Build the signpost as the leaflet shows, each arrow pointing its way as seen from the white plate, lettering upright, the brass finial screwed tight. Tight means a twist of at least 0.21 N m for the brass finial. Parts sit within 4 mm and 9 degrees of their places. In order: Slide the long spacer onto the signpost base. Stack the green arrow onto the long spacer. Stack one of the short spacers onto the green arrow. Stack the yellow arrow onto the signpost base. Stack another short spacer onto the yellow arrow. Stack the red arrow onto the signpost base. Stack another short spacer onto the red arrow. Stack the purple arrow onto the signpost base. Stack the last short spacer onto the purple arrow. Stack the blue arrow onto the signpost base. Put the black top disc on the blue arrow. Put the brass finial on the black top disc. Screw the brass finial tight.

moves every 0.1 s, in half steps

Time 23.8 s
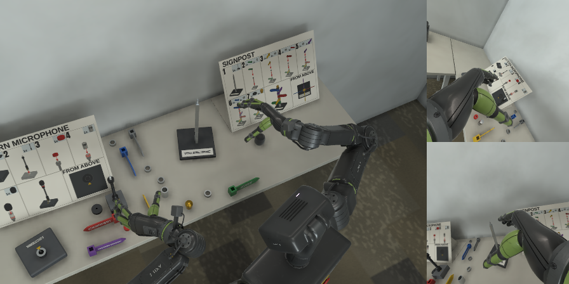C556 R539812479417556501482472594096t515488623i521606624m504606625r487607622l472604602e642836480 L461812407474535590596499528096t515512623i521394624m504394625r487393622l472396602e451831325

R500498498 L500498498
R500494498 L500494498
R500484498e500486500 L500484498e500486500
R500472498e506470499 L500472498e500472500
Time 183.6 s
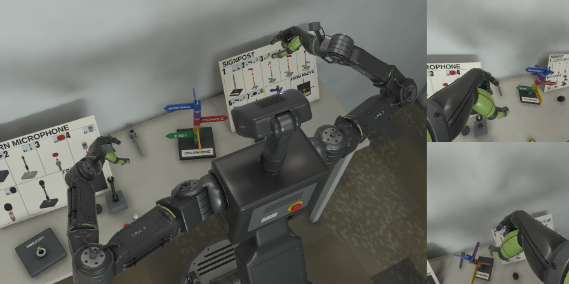C556 R560772522423564498498500600026t515518624i515576626m506543574r490540566l479539560e660789495 L441824451560572535549501413039t515490625i515416626m506456574r490460566l479461560e444773344

L419590443498476498500e518532471
L424600448500474500500e511550477
L434606456500472500500e506556482
L443612458498472498500e503562487
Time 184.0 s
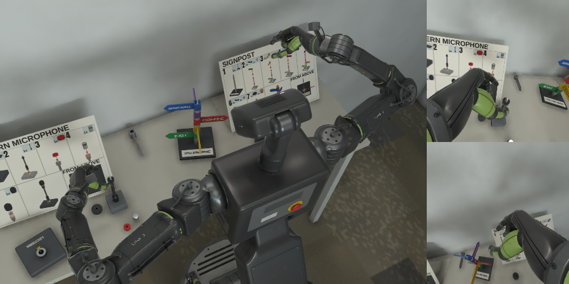C556 R560772522423564498498500600026t515518624i515576626m506543574r490540566l479539560e660789495 L425846440553571547566501425039t515490625i515416626m506456574r490460566l479461560e447783338

L453616464498474498500e502572489
L460618468500474500500
L469610470498476500500
L480594474498480500500e512562497
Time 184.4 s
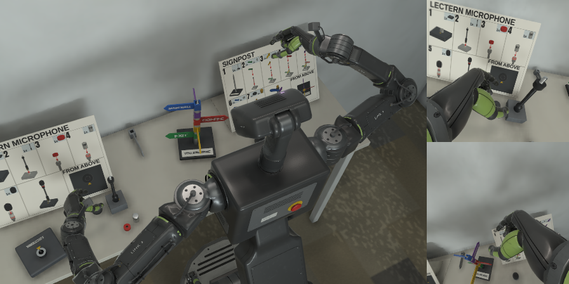C556 R560772522423564499498500600026t515518624i515576626m506543574r490540566l479539560e660789495 L416871434544571555579500438039t515490625i515416626m506456574r490460566l479461560e448799337

L488574482498484500500e516560496
L493548489498488502500e514542497
L498526492e510522498
L500510498498498500500e504508499
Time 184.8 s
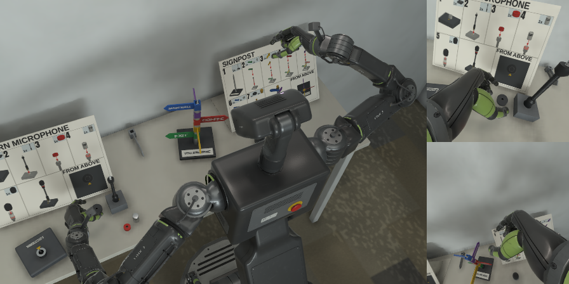C556 R560772522423564499498499600026t515518624i515576626m506543574r490540566l479539560e659789495 L415881431539571558583500444039t515490625i515416626m506456574r490460566l479461560e451809336

hold
hold
hold
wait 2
L503498503
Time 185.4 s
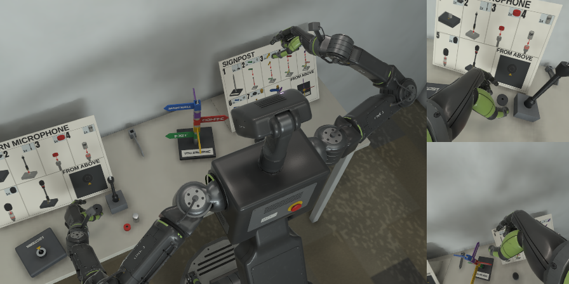C556 R560772522423564499498500600026t515518624i515576626m506543574r490540566l479539560e659789495 L415881431539571558583500444039t515490625i515416626m506456574r490460566l479461560e451810336

hold
hold
hold
hold
Le509512496
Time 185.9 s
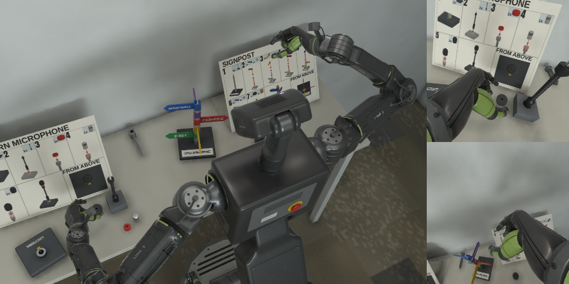C556 R560772522423564499498500600026t515518624i515576626m506543574r490540566l479539560e659789495 L415881432539571558583500444039t515490625i515416626m506456574r490460566l479461560e451809336

Le517524494
Le519526494
Le521528493
L500500502t500496500i500504500e518530498
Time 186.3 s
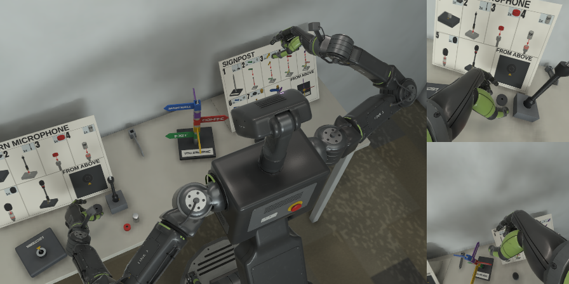C556 R560772522423564499498500600026t515518624i515576626m506543574r490540566l479539560e659789495 L415881432539571558583500444039t515490625i515416626m506456574r490460566l479461560e455815335

L500508508e515534503
L501518512i500504500e540584513
L500532516t500493499i500506499m500500499r500500499l500500499e573638532
L501544520500498498500t500499500i500501500m500500501r499500500l501500500e569634550
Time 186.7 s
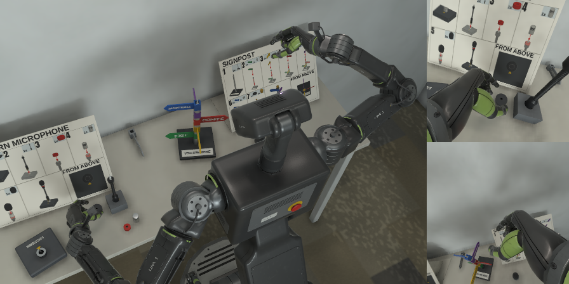C556 R560772522423564499498500600026t515518624i515576626m506543574r490540566l479539560e659789495 L415887435540571558583500444029t515484624i516423625m506456574r490460566l479461559e464834339

L502544518m500500501e544590549
L502538510e529556536
L501526504e519532522
L498514500m500500499e509514512
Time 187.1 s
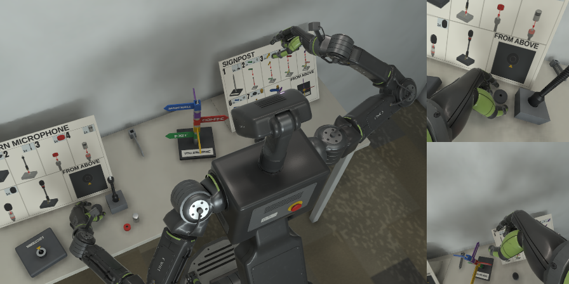C556 R560772522423564498498500600026t515518624i515576626m506543574r490540566l479539560e659789495 L415894437540571558583499444032t515485625i515421626m506456575r490460566l479461560e472849347

Le503504505
hold
L500500500
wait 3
L500496500
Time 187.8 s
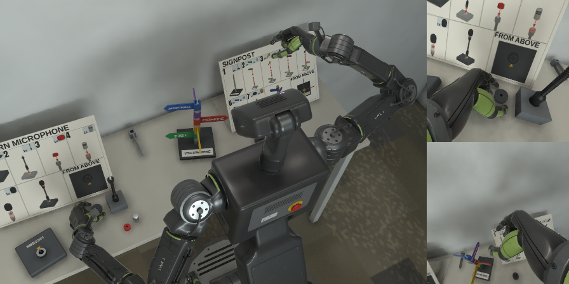C556 R560772522423564499498500600026t515518624i515576626m506543574r490540566l479539560e659789495 L415895437540571558583499444032t515485625i515421626m506456574r490460566l479461560e472849348

L500494500
L500494498
L500494500
hold
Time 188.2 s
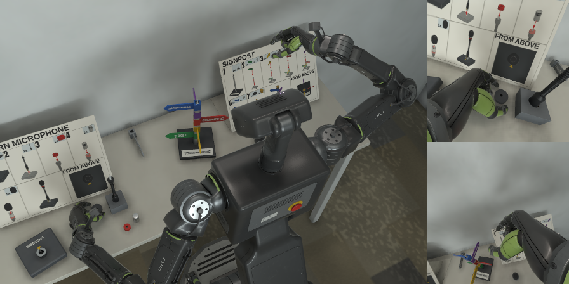C556 R560772522423564499498500600026t515518624i515576626m506543574r490540566l479539560e659789495 L415894437540571558583499444032t515485625i515421626m506456574r490460566l479461560e472849347

hold
hold
Lt500495500i500505500
hold
Lt500495500i500505500
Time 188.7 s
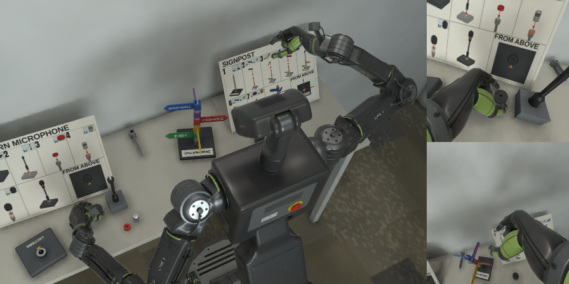C556 R560772522423564499498500600026t515518624i515576626m506543574r490540566l479539560e659789495 L415894437540571558583499444026t515481625i516425626m506456574r490460566l479461560e472849347

Lt500496500i500506500
Lt500496500i500506500
Lt500496500i500506500
Lt499496500i499506500
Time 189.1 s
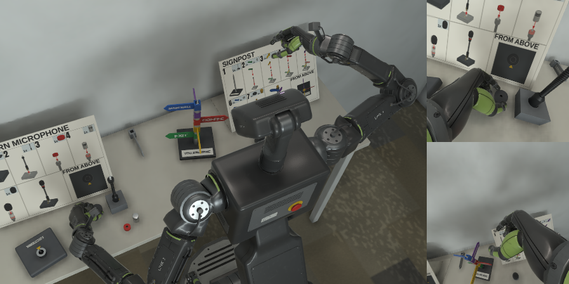C556 R560772522423564499498500600026t515518624i515576626m506543574r490540566l479539560e659789495 L415894437540571558583499444018t515477625i516432626m506457574r490460566l479461560e472849347

Lt500495500i500506500
Lt500495500i500501500
L502500500t500497499i500505499
Lt500493498i501510497m500500498r500500497l500500498
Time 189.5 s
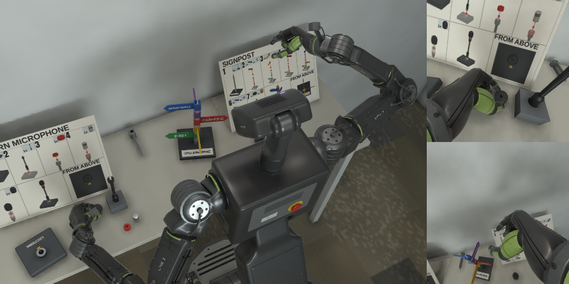C556 R560772522423564499498500600026t515518624i515576626m506543574r490540566l479539560e659789495 L415893437540571558583499444012t516473624i515435626m506457574r490460566l479461560e472849347

Lm500500497l500500497
Lt500494499i501508498m500500497
Lt500492499i501509498m500500497r500500497l501499497
Lt500491498m500500497
Li501509497m500500497r500500497l501499498
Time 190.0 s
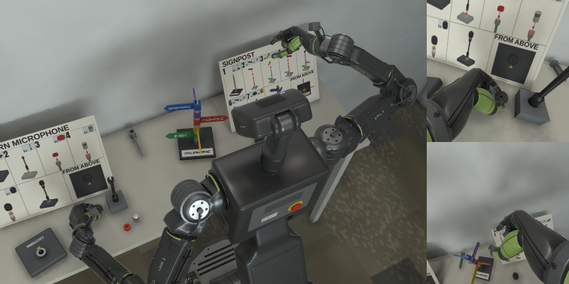C556 R560772522423564499498500600026t515518624i515576626m506543574r490540566l479539560e659789495 L415893437540571558583499444010t516472624i516437626m506456569r490460562l479460555e472849347

Lm500500497r500499497l500500498
Lt500494498i501507498m500500499r500500498
Lt499504500i500496500m500500502r500500502l501500501
Lt499514500i499483500m500499504r500500505l501502503
Lt499518500i499479500m500499504r500500504l500501505
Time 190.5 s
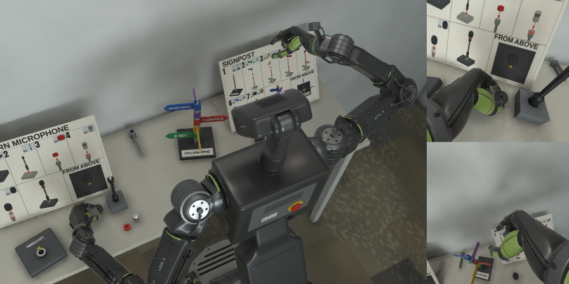C556 R560772522423564499498500600026t515518624i515576626m506543574r490540566l479539560e660789495 L415894437540571558583499444017t516476624i515432625m506456569r490460562l479461555e472849347

Lt499517500m500499503l500500504
Lt500508500m500501504r500500502
Lt500502500r500500502
hold
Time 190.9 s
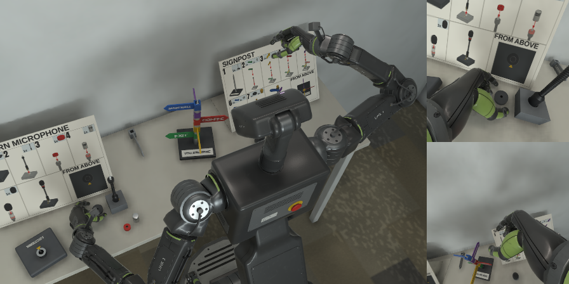C556 R560772522423564499498500600026t515518624i515576626m506543574r490540566l479539560e659789495 L415894437540571558583499444039t515491624i515416625m506457575r490460566l479461559e472849347

hold
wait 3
L500484498e489484486
L499468496e479464472
L499454488e475446463
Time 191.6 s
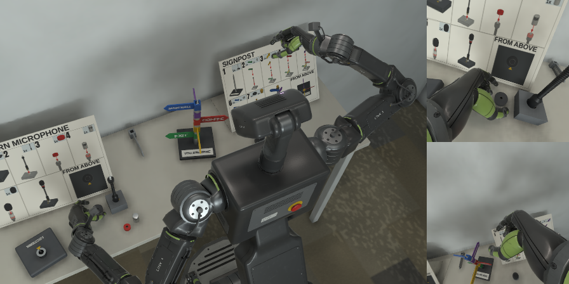C556 R560772522423564498498500600026t515518624i515576626m506543574r490540566l479539560e659789495 L415890437540571558583499444039t515491624i515416625m506457575r490460566l479461559e470845344

L502448481e478436458
L505454478e485442462
L506466480e491452471
L504482489e497474486
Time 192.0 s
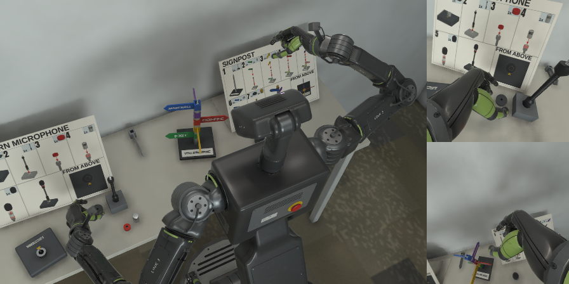C556 R560772522423564499498500600026t515518624i515576626m506543574r490540566l479539560e659789495 L416881432540571558583499444039t515491624i515416625m506457575r490460566l479461559e466832336

hold
L500498500
hold
L498500502500502500500t500495500i500504500
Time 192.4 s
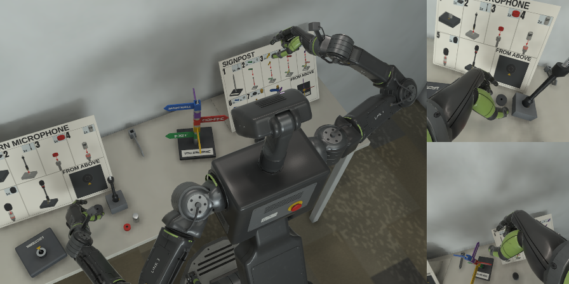C556 R560772522423564499498500600026t515518624i515576626m506543574r490540566l479539560e660789495 L416880431540571558583499444039t515491624i515416625m506457575r490460566l479461559e466831336

L496512509500514500500i500505500m500500499
L496526517500526500500i500504500
L493536524500532500500t501497500i501504500e472546549
L491540525500532500500t500501500i500501500e492578572
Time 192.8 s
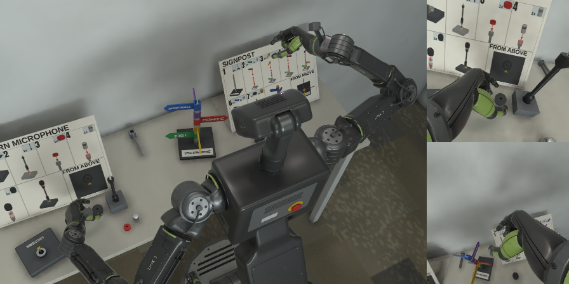C556 R560772522423564499498500600026t515518624i515576626m506543574r490540566l479539560e659789495 L415886435549571551572499431032t515486624i515421625m506457574r490460566l479461559e462837343

L496540517500522500500t500500501i500499500m500500501e510578570
L503538512500512500500t500501500e514556552
L503530505i500499500e513532530
L502522502e510518518
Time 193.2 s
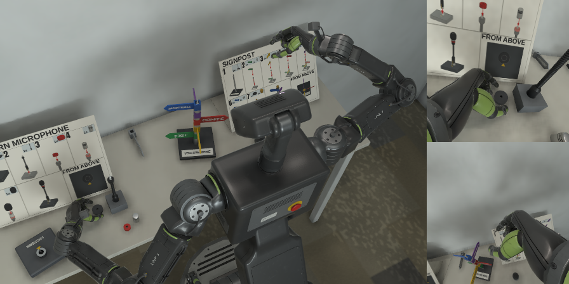C556 R560772522423564498498500600026t515518624i515576626m506543574r490540566l479539560e659789495 L415894437555570545564499423033t515486624i515421625m506457575r490460566l479461559e464850355

Le506510509
hold
L500500500t499500500
hold
Lt499495500i500505500
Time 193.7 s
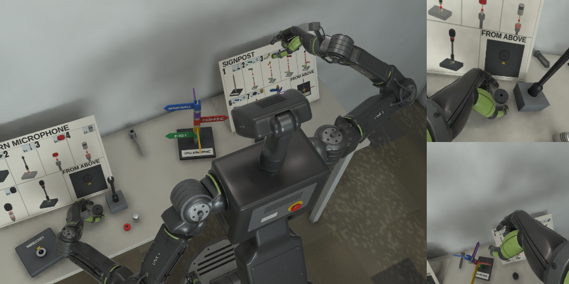C556 R560772522423564499498500600026t515518624i515576626m506543574r490540566l479539560e659789495 L415895437555571545564499423033t516486624i515421625m506457575r490460566l479461559e465852356

hold
Li500505500
Lt499496500i500505500
Lt499496500
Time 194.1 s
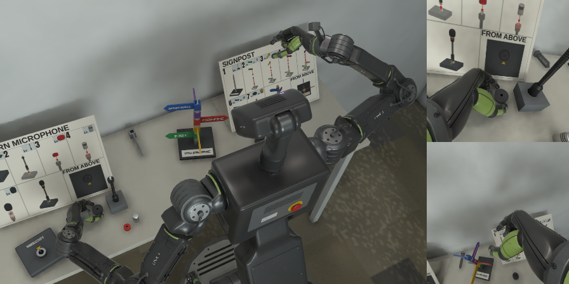C556 R560772522423564499498500600026t515518624i515576626m506543574r490540566l479539560e659789495 L415895437555571545564499423025t516481624i515427625m506457575r490460566l479461559e465852356

Lt499496500i500505500
Lt499496500i500505500
Lt499496500
Lt499495500i500505500
Lt499497499i500503499m500500499
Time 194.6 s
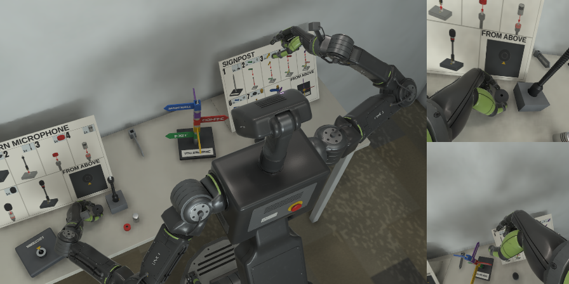C556 R560772522423564499498500600026t515518624i515576626m506543574r490540566l479539560e659789495 L415895437554571545564499423020t516478625i515430626m506457574r490460566l479461559e465852356

Lt499493498i500507498m500500497r500499498l500500498
Lt499491498i501510498r500500497
Lt499492498i501508498m500500497r500500497l501500497
Lt500491498i501509498m500500497r500500497
Lt499493499i500507499m500500497r500500497l501499498
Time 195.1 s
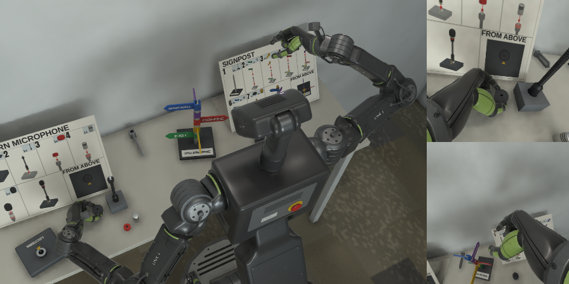C556 R560772522423564499498500600026t515518624i515576626m506543574r490540566l479539560e659789495 L415895437555571545564499423019t516477624i516432625m507456570r490460562l479460556e465852356

Lt499496499i500504499m500500497r500500497l500500498
Lt499495499i500505499m500500497r500499497l500500498
L500498500t500493499i501506499m500500497l500500498
L502482500t500492499i501507499m500500497r500499498l500499498e493484485
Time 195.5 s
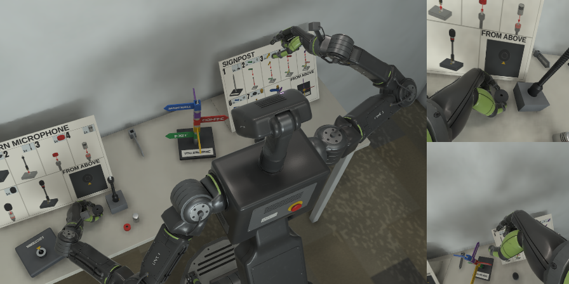C556 R560772522423564498498500600026t515518624i515576626m506543574r490540566l479539560e659789495 L415895437555571545564499423019t516478624i515431625m507456566r490459559l479460554e465852356

L502460498t500493499i501506499e483466471
L503430497498500500500t500496499i500504499m500499499r499499499e474444457
L505402497t500497499m500499501r499499501l500500501e475440454
L509384496500502502500m500500502
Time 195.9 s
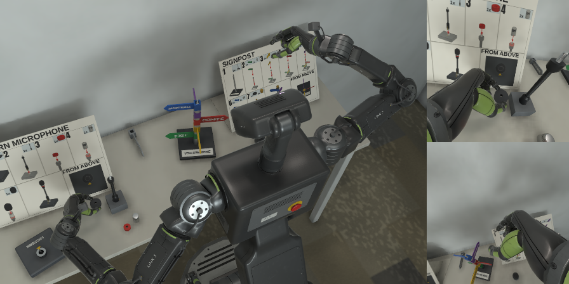C556 R560772522423564498498500600026t515518624i515576626m506543574r490540566l479539560e659789495 L416878436554571545564499423020t516478624i515431625m507456565r490458558l478459553e460841347

L515374494500504502500t500495499i501505499
L521374491498504500500t500493499e490456474
L524374488498504500500i501506499m500500499r500500499l501500499e493464479
L530374487498504502500t501492499i501507498m500499498e494466483
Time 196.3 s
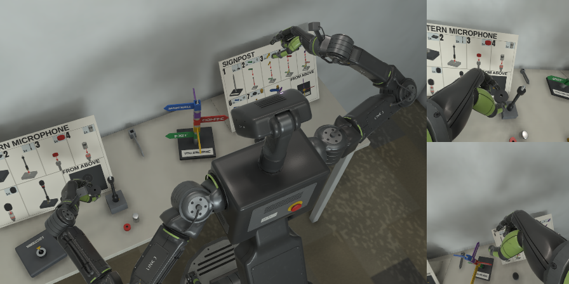C556 R560772522423564498498500600026t515518624i515576626m506543574r490540566l479539560e659789495 L420850434554573542562499422019t515478624i515431625m507456566r490458558l478459553e458831341

L536376488497506503500t501491499i501509498r500499498l500499498e489468488
L542378488497506505500m500499498e486472493
L549382491497506505500r500499498e483474498
L557384497495506505500l500500499e473470506
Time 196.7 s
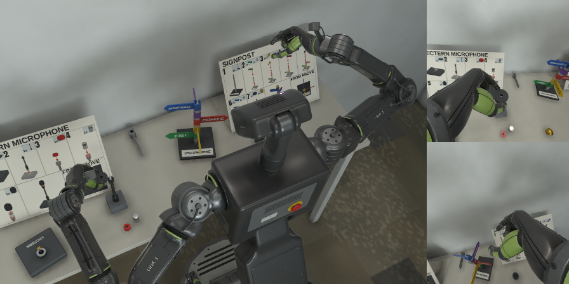C556 R560772522423564499498500600026t515518624i515576626m506543574r490540566l479539560e659789495 L430824432552577538560500420019t516477624i515432625m507455564r490457556l478458552e456825338

L563390508495506505500e462466513
L569398525497504505500e450460524
L574408545497502503500e438448533
L572424565498502500500e430436545
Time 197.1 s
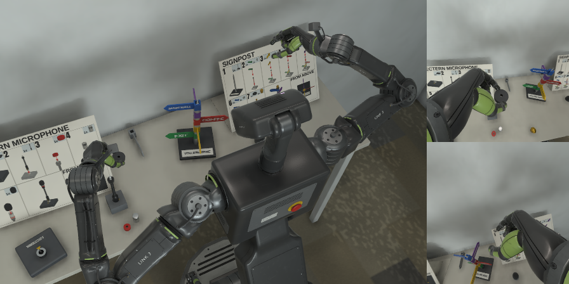C556 R560772522423564499498500600026t515518624i515576626m506543574r490540566l479539560e659789495 L445803439549580534558499419019t516477624i515432625m507455564r490457556l478458551e445815343

L572440580500504500500e431426555
L569456595502504498500e433418567
L567474604501504496500
L565488606503506495500
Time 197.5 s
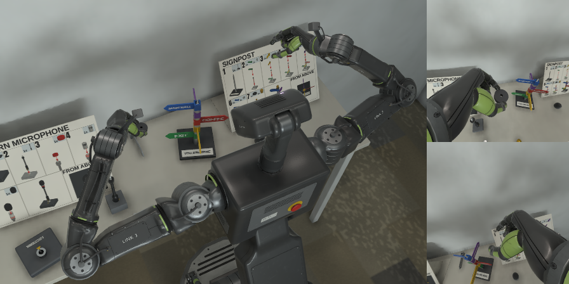C556 R560772522423564499498500600026t515518624i515576626m506543574r490540566l479539560e659789495 L461795460551579532555498417019t516477624i515432625m507455564r490457556l478458551e430797358

L562500609505510495500
L560512607505512495500
L560526607505514495500e475444598
L557540604505518493500e484456598
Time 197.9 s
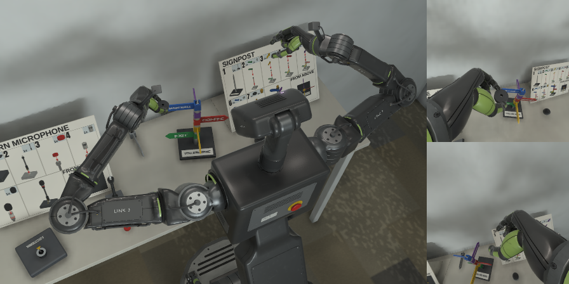C556 R560772522423564499498500600026t515518624i515576626m506543574r490540566l479539560e659789495 L475799484558577528545498411019t516477624i515432625m507455564r490457556l478458551e423782380

L553552599505520493500
L550564591506522492500
L544570582506524492500
L533568564505522495500
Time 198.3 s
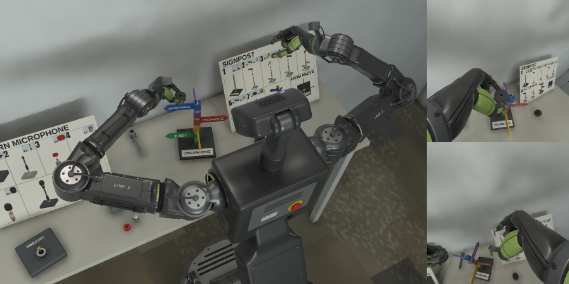C556 R560773523423564499498500600026t515518624i515576626m506543574r490540566l479539560e659789495 L487813503567572518528498404019t516477624i515432625m507455564r490457556l478458551e421779403

L523562546503518495500
L513546530502512498500e503514538
L506530519502506498500e504508528
L502514508502502500500t501493499i500507499m500500499
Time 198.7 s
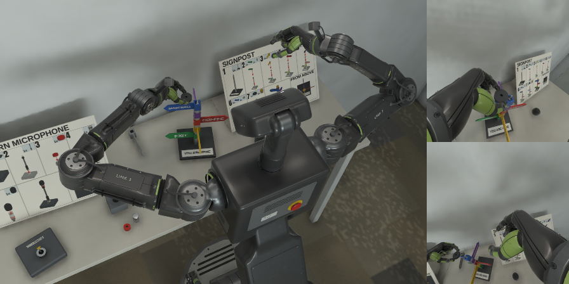C556 R560772522423564498498500600026t515518624i515576626m506543574r490540566l479539560e659789495 L491822509570570513520498402019t516477624i515432625m507455564r490457556l478458551e422783413

L498504500t501496499i500504499m500501500r500500501l501500501
Lt501497499i500503499m500501502r500501502l501501502
Lm500501503r500501503
Lm500500503r500501503l501501502
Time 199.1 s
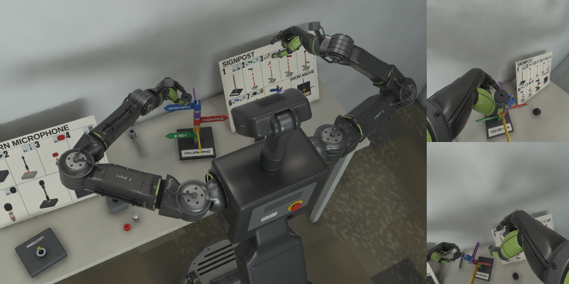C556 R560772522423564498498500600026t515518624i515576626m506543574r490540566l479539560e660789495 L490823509570571513520499402020t517478624i515431625m507456565r490458558l478459553e422783413

Li501503500m500500503
L499498496
L497498495
hold
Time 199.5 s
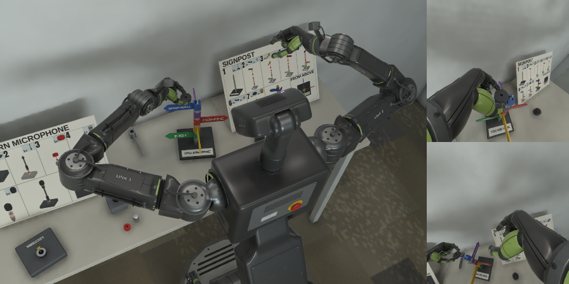C556 R560773522423564498498500600026t515518624i515576626m506543574r490540566l479539560e659789495 L490823509569571513520499402020t517478624i515431625m507456568r490459560l479460554e422783413

hold
L502498498
hold
L506498499
L515500501502502500500
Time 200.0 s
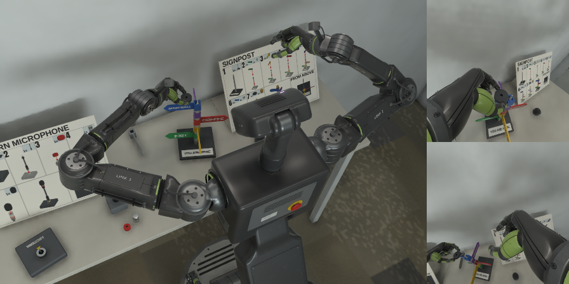C556 R560772522423564498498500600026t515518624i515576626m506543574r490540566l479539560e659789495 L491823509570571513520499402020t517478624i515431625m507456568r490459560l479460554e422783413

L525500502
L534502505502500498500
L534502506
L530504503
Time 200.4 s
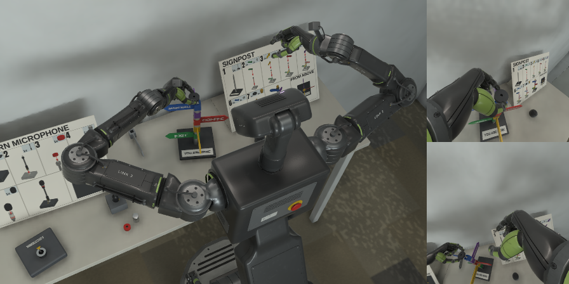C556 R560773522423564498498500600026t515518624i515576626m506543574r490540566l479539560e659789495 L498823511570570513519500402020t517478624i515431625m507456568r490459560l479460554e423783418

L523504501
L510504500t499496500i500505499r500500501l500500501
L502504498
hold
